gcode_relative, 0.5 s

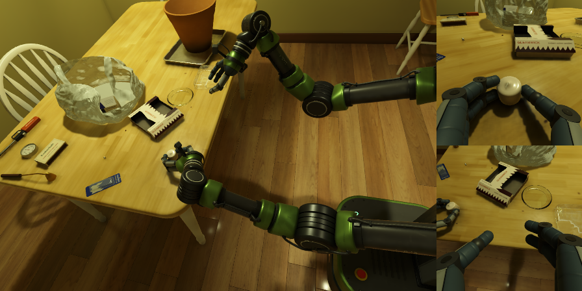R 787 -226 911, 68 9 -73, 17 -98 3, 47, tips 0 -32 145, 12 31 147, -12 32 146. L 897 8 773, 80 -42 -42, -49 -87 -7, 30, tips 0 25 145, 12 -22 147, -12 -22 147. Camera 521 454 1473, 25 -57 -78, -96 -24 -13

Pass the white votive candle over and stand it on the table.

T1 G91 G1 X0.0 Y0.0 Z0.0 A0.0 B0.0 C0.0 S46.8
T2 G91 G1 X0.0 Y0.0 Z0.0 A0.0 B0.0 C0.0 S54.9
T2 M100 (thumb) 0.0 15.1 0.5
T2 M100 (index) 0.0 -15.3 0.4
T2 M100 (middle) 0.0 -15.1 0.3
